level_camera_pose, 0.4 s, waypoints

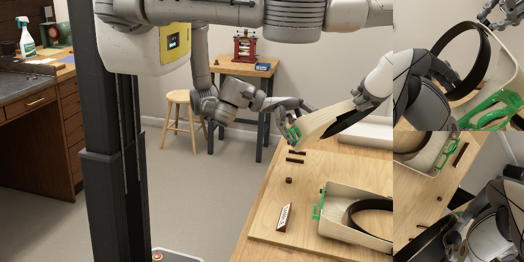R 414 322 919, -6 58 82, -70 56 -44, 11, tips 15 31 134, 17 69 135, 7 47 74, -11 43 65. L 301 444 985, 48 72 -49, -88 39 -28, 66, tips 12 -8 134, 25 -89 135, 7 -92 135, -11 -47 60. Base. Camera 1466, 0 40 91, 100 0 0
R603580480494558582430556456011t500500500i500500500m500500500r500500500 L575611496548572451412539472066t500500500i500500500m500500500r500500500 B500500500

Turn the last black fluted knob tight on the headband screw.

R603580480489569571519572433015t500498500i499504500m500500503r500500503 L575611496548572451413540472052t504452489i498525496m499523494
